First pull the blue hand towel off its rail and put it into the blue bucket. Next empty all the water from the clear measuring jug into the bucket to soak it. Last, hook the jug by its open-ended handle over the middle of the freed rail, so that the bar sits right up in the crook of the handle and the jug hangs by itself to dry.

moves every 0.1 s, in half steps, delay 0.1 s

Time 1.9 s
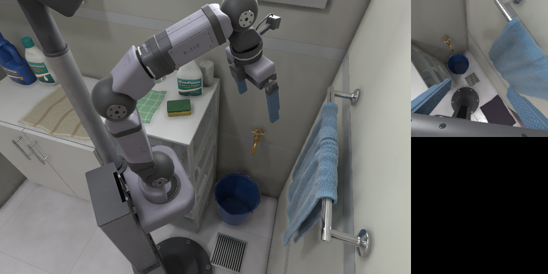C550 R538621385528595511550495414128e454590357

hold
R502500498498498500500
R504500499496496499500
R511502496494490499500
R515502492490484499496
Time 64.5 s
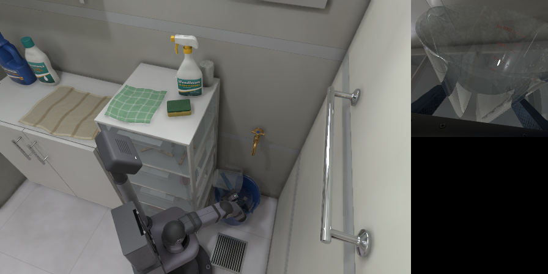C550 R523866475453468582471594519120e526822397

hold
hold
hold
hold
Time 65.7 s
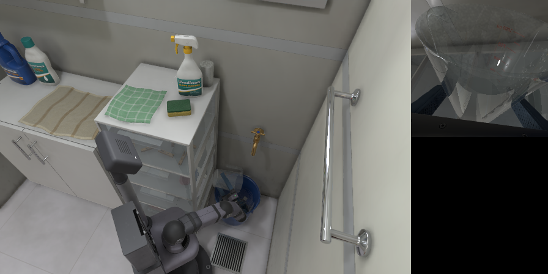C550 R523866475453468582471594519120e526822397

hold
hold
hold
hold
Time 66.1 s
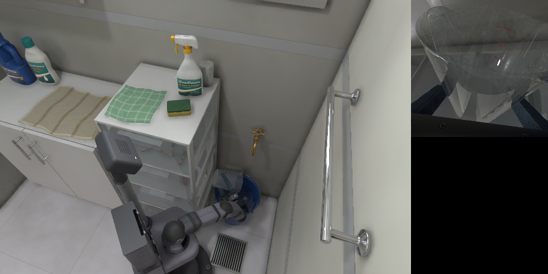C550 R523866475453468582471594519120e526822397

hold
hold
hold
hold
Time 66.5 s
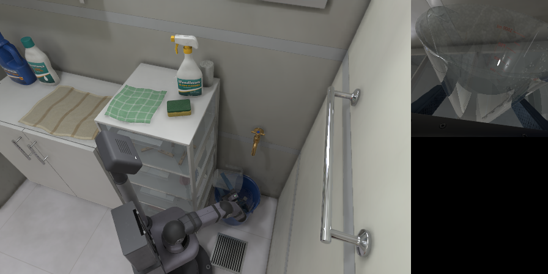C550 R523866475453468582471594519120e526822397

hold
hold
hold
hold
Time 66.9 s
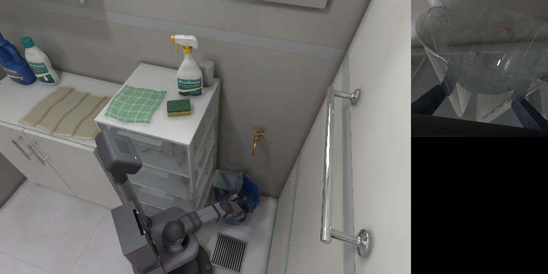C550 R523866475453468582471594519120e526822397

hold
hold
R504498501498502500500
R510496500494504499500
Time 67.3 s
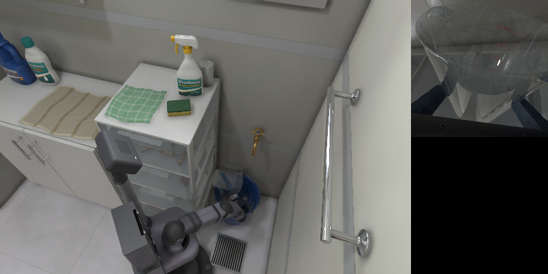C550 R523866475453469582471594519120e526822397

R520490499490508497500
R526484500484512496500
R535474497479516495500
R539468494475518492500
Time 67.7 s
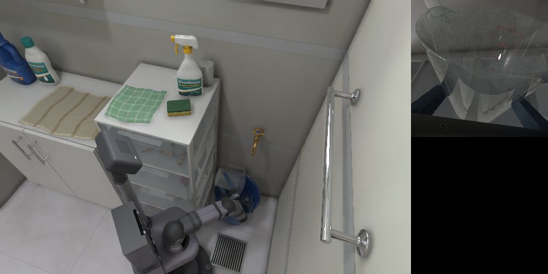C550 R527864475459477588474596512120e529813397

R540462492473520492500
R536460491473520492500
R532462489473520490500
R531462484471520490500
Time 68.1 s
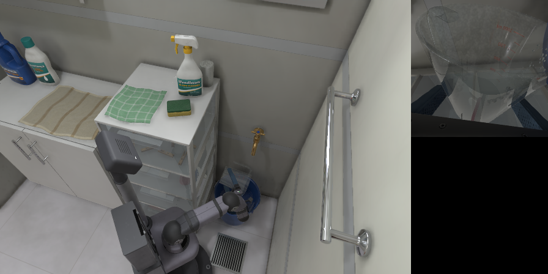C550 R536856473473498596480598496120e531789393

R529462484471520490500
R529464482473522490500
R527468480473522490500
R528470476473522490500
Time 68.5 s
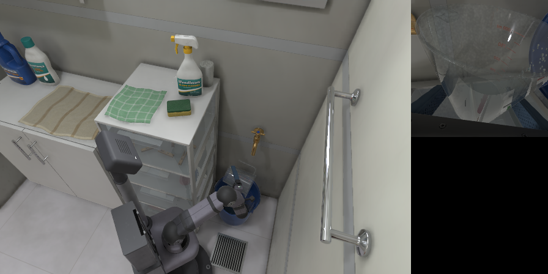C550 R542848469490520597485597478120e525765388

R526470474473522490500
R527472472473522492500
R527472470473522492500
R529474466473524490500
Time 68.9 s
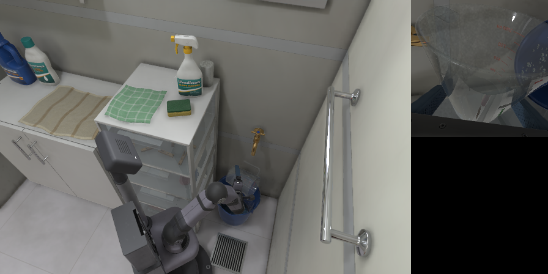C550 R548842463507539592486591462120e513747383

R528472464475524490500
R526472461475526490500
R527470457475526490500
R525468455475526490500
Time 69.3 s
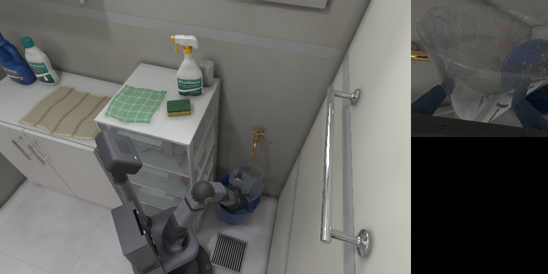C550 R554836455527555579483584448120e499735378

R523466453475526490500
R520464450475526490500
R520462448475526490500
R516460446477526491500
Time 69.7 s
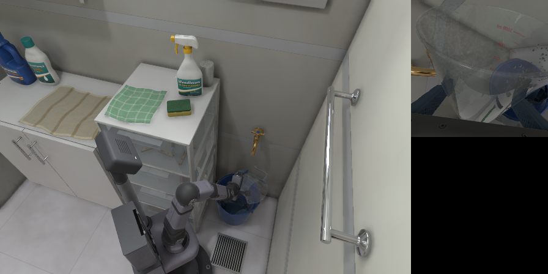C550 R558828445545565561477575438120e484728372

R512458445477526491500
R510456445477526491500
R507458451479522493500
R502464458481518493500
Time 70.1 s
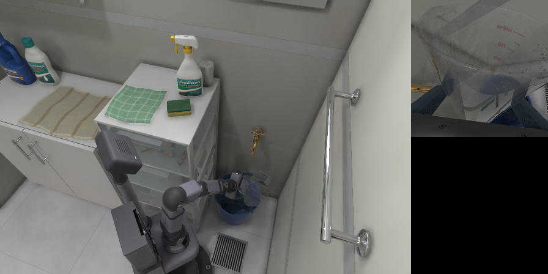C550 R561818432560570538468564430120e470725364

R500476472486512496500
R500484484492506497500
R501492492
hold
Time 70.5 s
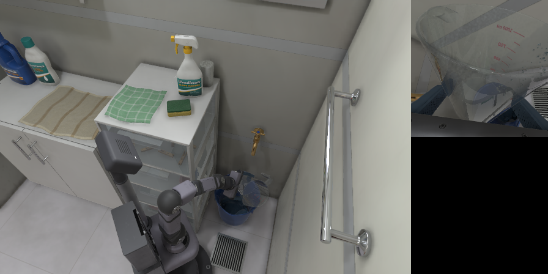C550 R560814428563571530466561428120e467725362

R500500500
hold
hold
hold
